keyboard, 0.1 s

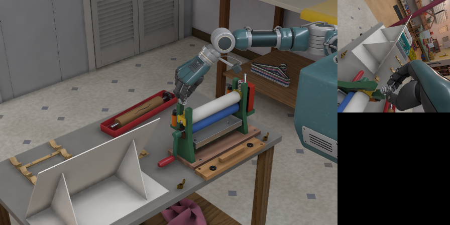R 48 849 1534, -25 92 29, -75 0 -66, 12, tips 15 33 124, 24 60 126, 6 60 125, -10 41 59, -22 41 54. Base. Camera 1116, 0 51 86, 100 1 0

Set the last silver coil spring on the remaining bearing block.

> f7 k1 x12
